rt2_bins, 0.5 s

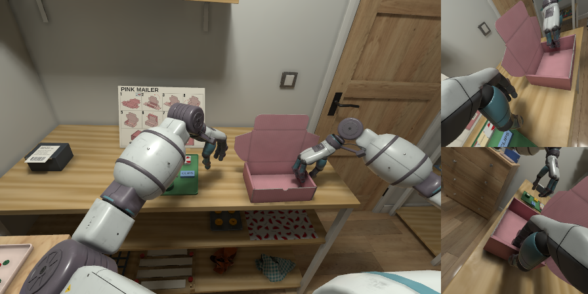R 742 -93 53, 1 0 -100, 3 100 0, 8, tips 21 42 153, 30 69 155, 6 71 155. L 754 289 132, 3 -1 -100, -76 65 -3, 49, tips 21 -23 154, 30 -92 155, 6 -93 155. Base. Camera 89 338 649, 82 -9 -56, -7 -100 6

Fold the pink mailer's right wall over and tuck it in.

0 128 128 131 128 128 128 218 129 126 128 128 131 128 128 131 128 149 162 122 125 132 182 150 128 128 128 128 128 128 128 128 128 128 128 128
